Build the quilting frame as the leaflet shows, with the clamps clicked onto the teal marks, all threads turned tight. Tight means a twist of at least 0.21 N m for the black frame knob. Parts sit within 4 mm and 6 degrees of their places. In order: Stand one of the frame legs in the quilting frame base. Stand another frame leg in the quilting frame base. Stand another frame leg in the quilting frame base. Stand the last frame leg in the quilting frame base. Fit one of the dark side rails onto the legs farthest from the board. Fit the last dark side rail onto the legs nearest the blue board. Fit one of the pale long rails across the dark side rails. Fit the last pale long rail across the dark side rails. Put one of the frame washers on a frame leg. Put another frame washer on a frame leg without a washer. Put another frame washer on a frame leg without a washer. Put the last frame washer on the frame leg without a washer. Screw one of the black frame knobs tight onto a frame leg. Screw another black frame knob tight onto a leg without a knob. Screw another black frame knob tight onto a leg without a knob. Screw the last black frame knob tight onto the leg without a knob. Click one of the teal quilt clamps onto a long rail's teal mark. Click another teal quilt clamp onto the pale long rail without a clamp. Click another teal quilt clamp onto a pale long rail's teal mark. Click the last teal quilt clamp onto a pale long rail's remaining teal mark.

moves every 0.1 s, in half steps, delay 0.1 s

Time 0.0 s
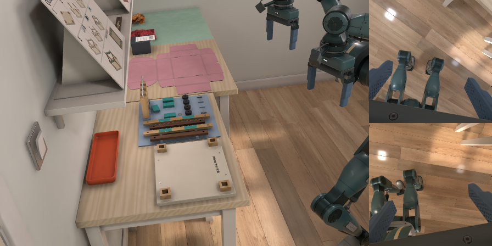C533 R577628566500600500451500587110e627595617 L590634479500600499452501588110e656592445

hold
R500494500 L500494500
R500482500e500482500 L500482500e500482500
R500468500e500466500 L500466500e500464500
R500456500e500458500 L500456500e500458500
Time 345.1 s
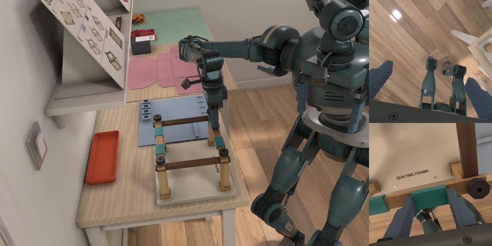C533 R513670511501600499489501599049e495632583 L568613417501600500435501576110e640578424

R500512500
R500512500
R500510500
R500510500
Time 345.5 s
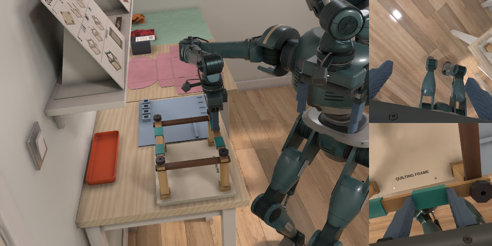C533 R513672511501600499489501599049e495633583 L568613417501600500435501576110e640578424

R500514500
R500518500
R500524500
R500528500
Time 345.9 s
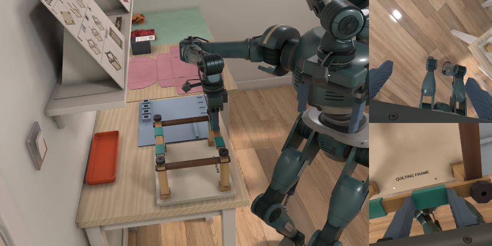C533 R513672511500600498489502599049e495633583 L568613417501600500435501576110e640578424

R498500501
hold
hold
hold
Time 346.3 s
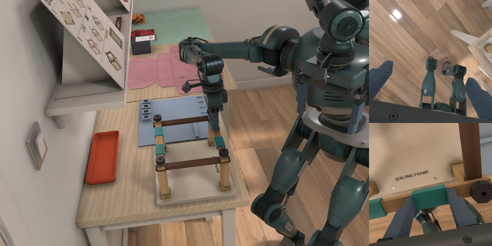C533 R513672511501600499489501599049e495634583 L568613417501600500435501576110e640578424

hold
hold
R500500500500500500511
hold
hold
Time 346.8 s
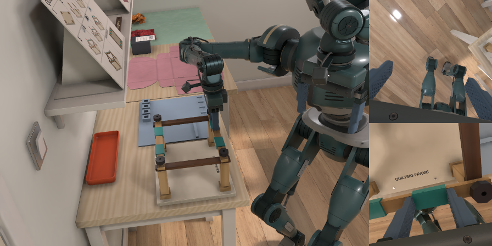C533 R513672511501600499489501599053e495634583 L568613417501600500435501576110e640578424

hold
hold
hold
R500492500
R500472500
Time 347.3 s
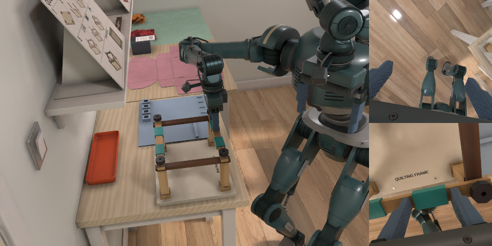C533 R513672511501600499489501599060e495633583 L568613417501600500435501576110e640578424

R511454504
R532444516e501468502
R551442527e503454512
R563444534e504458509
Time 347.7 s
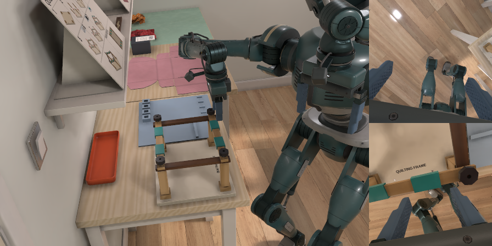C533 R518662513501600499489501599060e495629582 L568613417501600500435501576110e640578424

R566448535e505460506
R563450534e509452505
R559456530e507458505
R544466523
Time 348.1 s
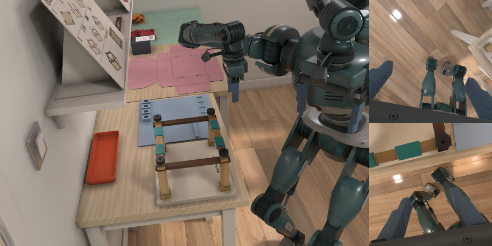C533 R533649522500600499489501599060e497617584 L568613417501600500435501576110e640578424

R527478516
R512490507
hold
hold
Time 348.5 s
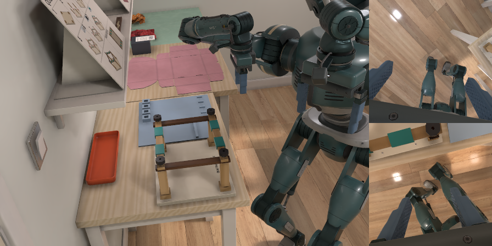C533 R537646524500600500489500599060e497615584 L568613417501600500435501576110e640578424

hold
hold
hold
hold
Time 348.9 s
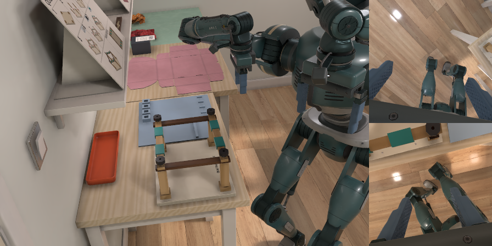C533 R537646524501600500489500599060e497615584 L568613417501600500435501576110e640578424

hold
hold
hold
hold
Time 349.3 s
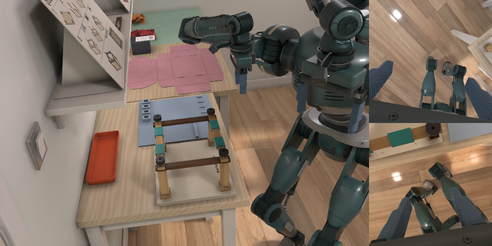C533 R537646524501600500489500599060e497615584 L568613417501600500435501576110e640578424

done
